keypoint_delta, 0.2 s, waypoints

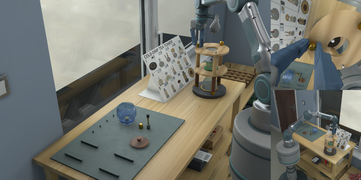R 345 655 1791, 0 100 0, 82 1 -57, 21. Base. Camera 946, -2 46 89, 100 4 0

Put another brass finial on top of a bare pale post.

R500500500491499508509500495 B500500500
